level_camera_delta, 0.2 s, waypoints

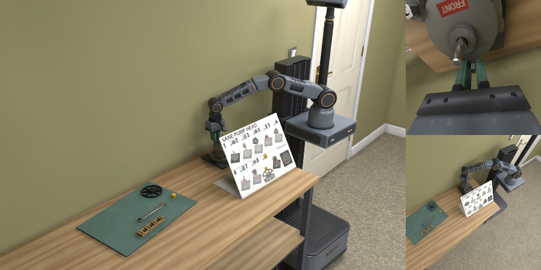R 49 986 2009, 0 100 0, -80 0 -60, 14. Base. Camera 1097, -1 43 90, 100 2 0

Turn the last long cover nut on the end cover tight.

R500499499500550500486 B500500500
